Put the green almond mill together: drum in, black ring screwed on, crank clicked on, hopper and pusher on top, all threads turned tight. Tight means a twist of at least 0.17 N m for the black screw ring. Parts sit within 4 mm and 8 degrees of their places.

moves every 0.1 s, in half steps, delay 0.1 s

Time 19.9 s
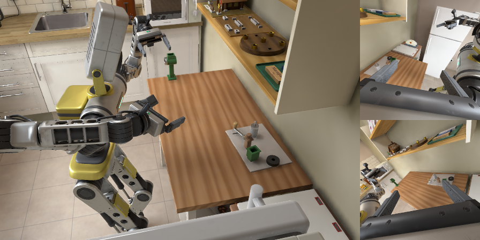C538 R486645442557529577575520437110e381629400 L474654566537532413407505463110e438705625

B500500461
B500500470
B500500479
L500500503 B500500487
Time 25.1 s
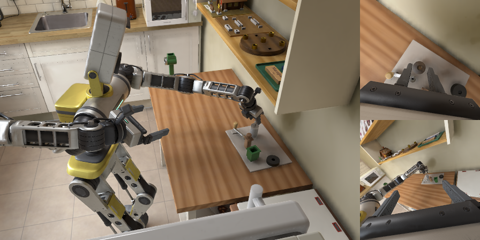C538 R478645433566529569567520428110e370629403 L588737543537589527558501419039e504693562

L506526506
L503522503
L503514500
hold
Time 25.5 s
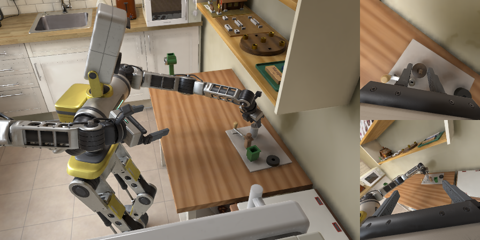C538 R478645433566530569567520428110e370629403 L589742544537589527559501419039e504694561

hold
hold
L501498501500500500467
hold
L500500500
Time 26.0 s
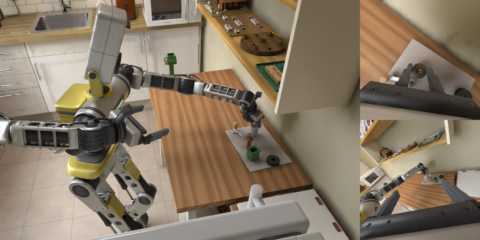C538 R478645433566530569567520428110e370629403 L590742544537589527559501419013e504694561

hold
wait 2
L499486499
L497470500499498499500
L494456503493492493500
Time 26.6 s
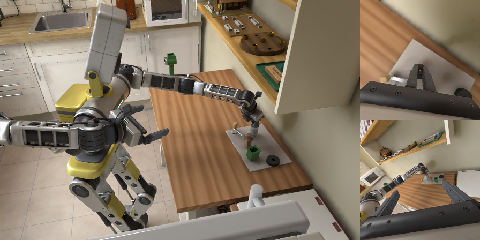C538 R478645433566530569567520428110e370629403 L589740544537589527559500419013e505693562

L489454506486484489500
L482460510483478486500
L475468512483474486500
L470476513480472486500
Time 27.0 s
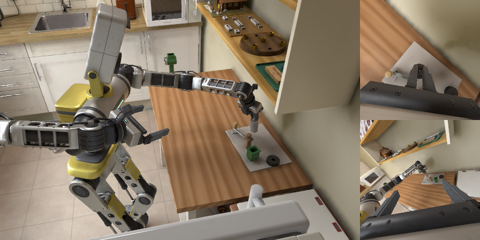C538 R478645433566529569567520428110e370629403 L586731546541588523568487428013e503694572

L469484515480470486500
L469488515481470488500
L469490515481470488500
L468492516480472489500
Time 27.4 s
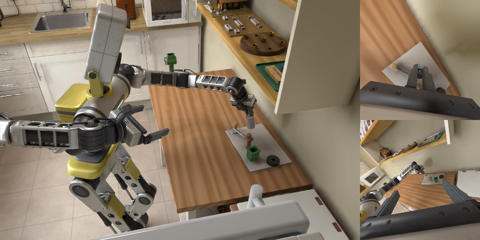C538 R478645433566529569567520428110e370629403 L579727548546587520580470448013e498698581

L468494516479472488500
L468494516479470488500
L465496516480470489500
L465496519480472489500
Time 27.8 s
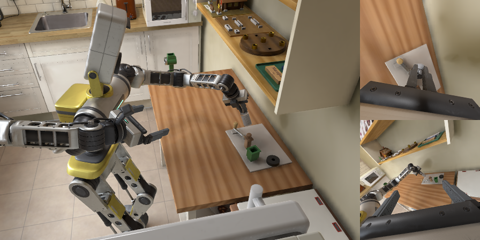C538 R478645433566529569567520428110e370629403 L572726552550585517585456472013e493702589

L465496519480472489500
L463494520480470489500
L462494522477470489500
L461494526477472489500
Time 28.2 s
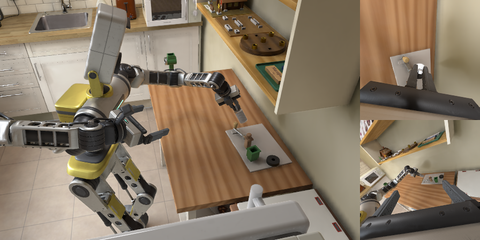C538 R478645433566529569567520428110e370629403 L564725556554583516584446498013e486705597

L459494527477472489500
L457494527479472490500
L455494529479472490500
L454494533477472489500
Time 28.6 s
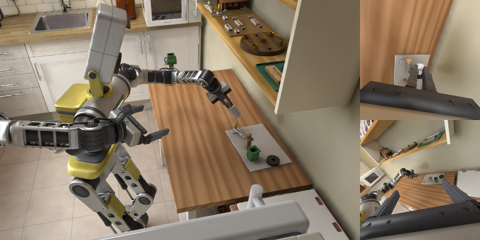C538 R478645433566529569567520428110e370629403 L555723562558581513577441525013e477707606

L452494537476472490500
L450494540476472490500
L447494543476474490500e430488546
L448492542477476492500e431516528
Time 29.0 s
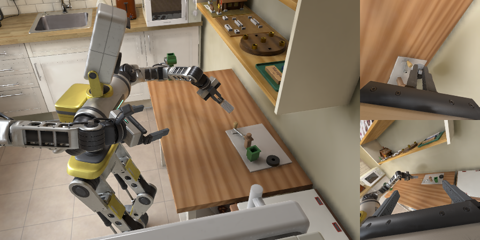C538 R478645433566529569567520428110e370629403 L544722570562578512564442550013e464704616

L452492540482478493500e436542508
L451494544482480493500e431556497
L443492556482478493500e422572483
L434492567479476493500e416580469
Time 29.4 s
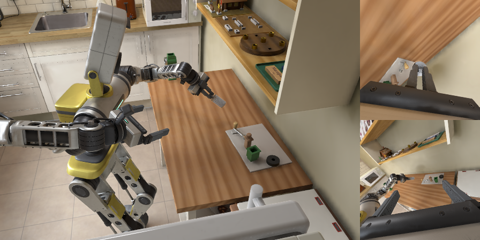C538 R478645433566529569567521428110e370629403 L533720580565576509551448568002e448715616

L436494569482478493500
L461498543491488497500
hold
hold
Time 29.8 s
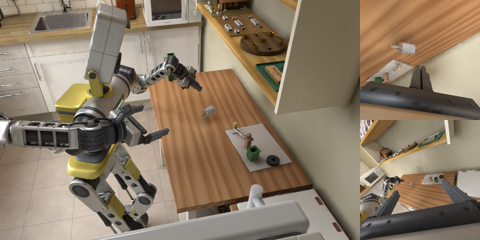C538 R478645433566529569567520428110e370629403 L522718590567574509541453579002e437724611

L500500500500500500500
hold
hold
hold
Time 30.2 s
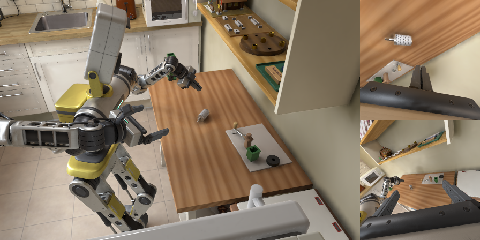C538 R478645433566529569567520428110e370629403 L522718590567574509541453579002e437724611

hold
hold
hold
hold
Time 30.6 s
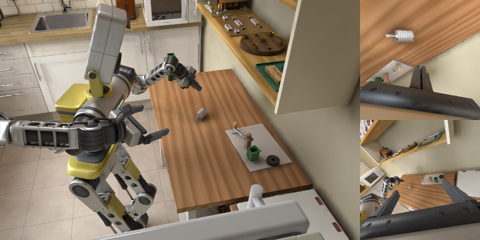C538 R478645433566530569567520428110e370629403 L522718590566574509541453579002e437724611

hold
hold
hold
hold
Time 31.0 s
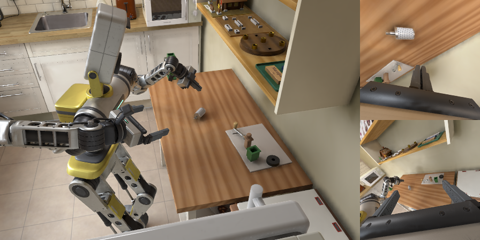C538 R478645433566530569567520428110e370629403 L522718590566574509541453579002e437724611

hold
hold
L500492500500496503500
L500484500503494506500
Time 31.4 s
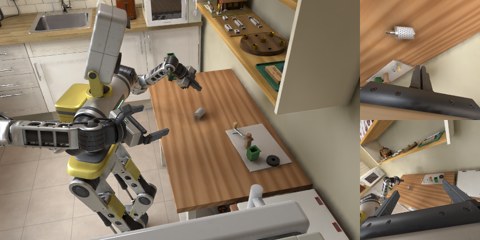C538 R478645433566530569567520428110e370629403 L522718590566574510541454579002e438724612

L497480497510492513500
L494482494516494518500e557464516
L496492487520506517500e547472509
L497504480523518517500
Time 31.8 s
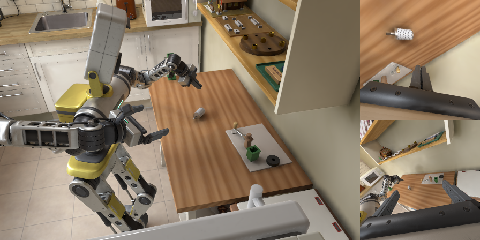C538 R478645433566530569567520428110e370629403 L522714589558579519542451576002e448717615

L494514477524524515500
L493518479523526517500
L493522482523526517500
L493524485521526518508
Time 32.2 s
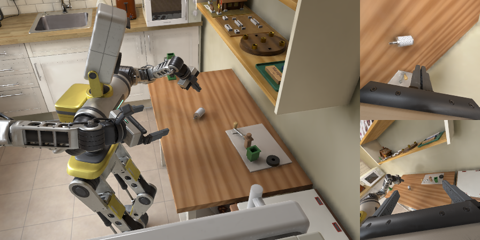C538 R478645433566529569567520428110e370629403 L520718585552582524561445558002e452709619

L490528485520526520500
L489530486520526520505
L489532486519526521500
L489532489519526521506
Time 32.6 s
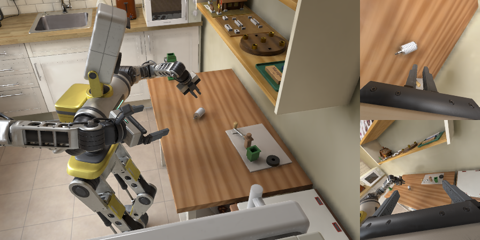C538 R478645433566530569567520428110e370629403 L518724582545585528578448535015e454704620

L489532489517526520500
L490532490517526520507e514488500
L491532492517526520500e516490498
L491530492517528520506e514492497
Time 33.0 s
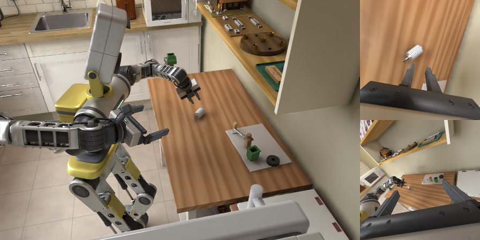C538 R478645433566530569567520428110e370629403 L516731580537587531590458512028e457702620

L491526492516530518500e513494496
L494524492516530518504e514488500
L496526493517530517500e514494497
L497524494516530515500e513496496
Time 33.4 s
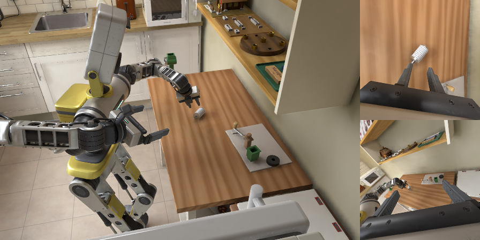C538 R478645433566530569567520428110e370629403 L514737578532588535595471487038e460700619

L497524494516530515500e513498496
L499522496516530515500e513502493
L500522494516530515500e511512489
L499526496519528515500e514510489
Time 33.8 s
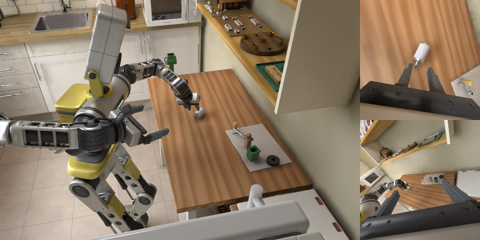C538 R478645433566529569567520428110e370629403 L514742577530587539592485463038e463701618

L500530500519524512500e515502490
L503532503517518511500
L503532506510510507500
L503528506
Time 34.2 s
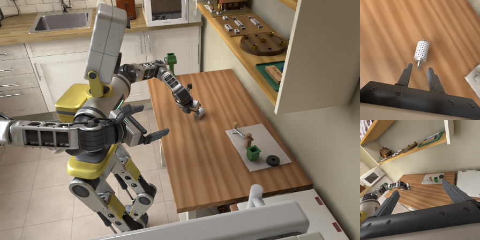C538 R478645433566530569567520428110e370629403 L514749577529585545585499447038e465703616

L503516506
L501506501500500500500
L500502500
hold
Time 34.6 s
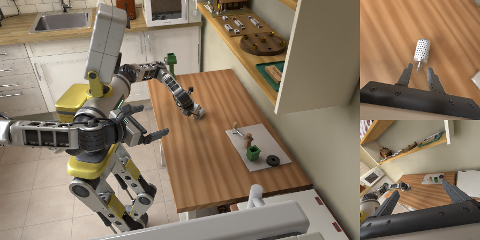C538 R478645433566530569567520428110e370629403 L515752578528584545585500447038e465703616

hold
hold
L501510501501500501500
L501520504
L502526507501500501500
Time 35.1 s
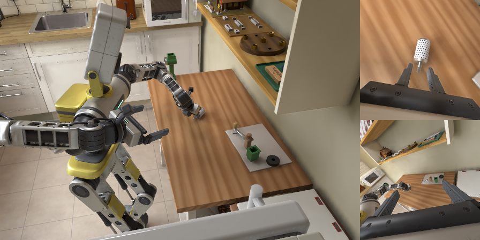C538 R478645433566529569567520428110e370629403 L515753578528584546585501447038e465704616

L503526508501500504500
L504522507
L503518506501500501500
L500510503
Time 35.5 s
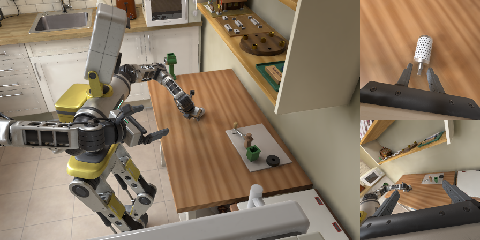C538 R478645433566530569567520428110e370629403 L515758580526584547585503447038e464705615

L500504500
hold
hold
L500500500500500500468
hold
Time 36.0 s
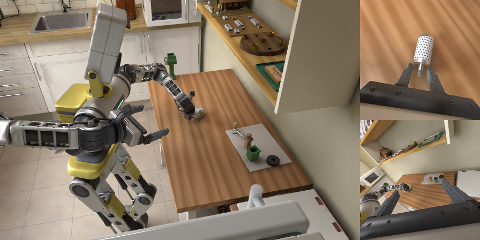C538 R478645433566530569567520428110e370629403 L516759580526584547585503447038e464705615

hold
hold
hold
hold
L500488500
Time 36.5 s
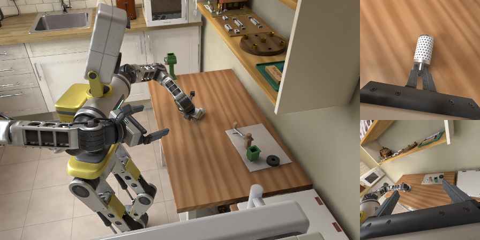C538 R478645433566530569567520428110e370629403 L516759580526584547585503447013e464705615

L500474500
L500460500
L500454500
L500460500
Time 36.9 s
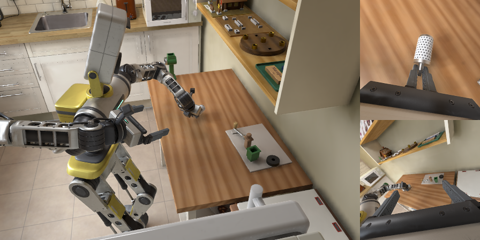C538 R478645433566530569567520428110e370629403 L515752580526584547585503447013e465703616

L500474500
L501486501
L500494500
L500498500
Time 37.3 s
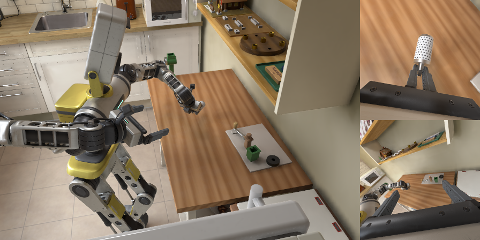C538 R478645433566530569567520428110e370629403 L515748580526584547585503447013e465702616

hold
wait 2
L501500499
L503500497500502500500
L507500496501506499500e499510496
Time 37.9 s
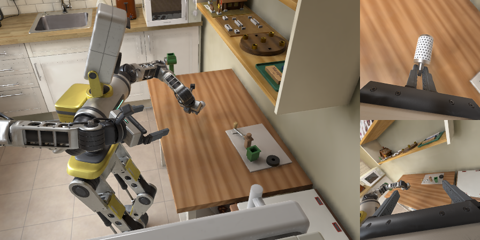C538 R478645433566530569567520428110e370629403 L516748579526584547584503446013e465702616

L510498493501510499500e497516494
L513498493501512499500e496520493
L515498493503514497500e493524493
L518498493503516497500e490530490
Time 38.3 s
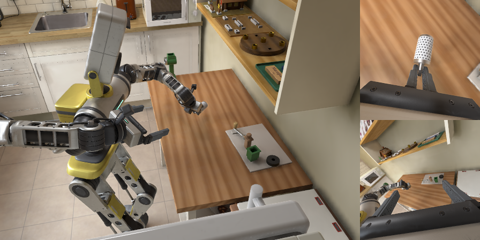C538 R478645433566529569567520428110e370629403 L519748578532583545579503439013e464706615

L518496493504520496500e486530492
L518496498504522496500e480526495
L517496503504522496500e473524499
L516496507503522497500e469522500
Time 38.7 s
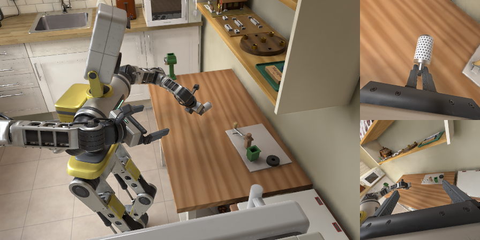C538 R478645433566530569567520428110e370629403 L523747577540581542569503428013e460712614

L514496511501522496500e465518505
L512498517503520494500e460516506
L509498520503520494500e455516506
L506498523501520496500e452516503
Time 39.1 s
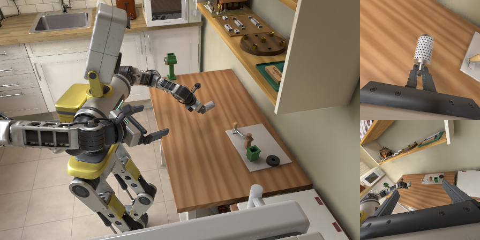C538 R478645433566529569567520428110e370629403 L525747581549579536557502418013e452716615

L505498527501518496500e448518502
L502498530501518496500e445522496
L499498535501518496500e439526491
L495498540503518494500e435530484
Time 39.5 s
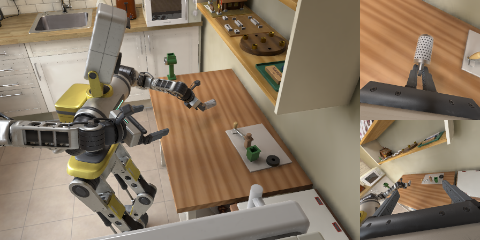C538 R478645433566529569567520428110e370629403 L526746587556578529544501410013e439721614

L492498545503516494500e432534475
L488498552503516494500e432536467
L484498562501518496500e430536460
L478498568501518496500e434534456
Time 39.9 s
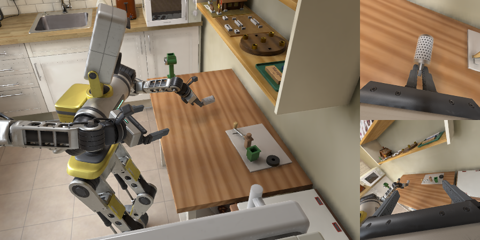C538 R478645433566530569567520428110e370629403 L523746599562576522532501405013e424728607

L471498575503516494500e441528454
L461496583503514494500e446524455
L454494587503514494500e456518460
L447492588501512496500e464514465
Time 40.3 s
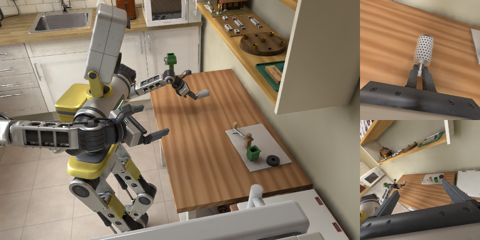C538 R478645433566530569567520428110e370629403 L515745616567573515521501402013e412733598

L440488590501508496500e471508475
L432484590501506496500e476502482
L426480590501506496500e477498489
L422478589500504494500e480494497
